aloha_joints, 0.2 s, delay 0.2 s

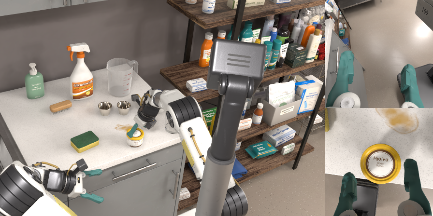R joints 0 51 -17 74 -144 -42 -53, 629 -242 990, 35 14 -93, 35 -94 -1, 72. L joints 66 36 63 128 -144 -58 -155, 348 57 1083, -16 -89 -44, -85 35 -40, 72. Torso joints 717. Camera -468 439 2037, 66 -47 -59, -53 -84 9
[1.150, 0.634, 1.094, 2.234, -2.521, -1.012, -2.710, 1.00, -0.007, 0.885, -0.290, 1.296, -2.505, -0.731, -0.926, 1.00, 0.717]

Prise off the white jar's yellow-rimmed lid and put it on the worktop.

[1.151, 0.634, 1.095, 2.235, -2.521, -1.013, -2.710, 1.00, -0.020, 0.967, -0.319, 1.245, -2.439, -0.716, -0.960, 1.00, 0.716]
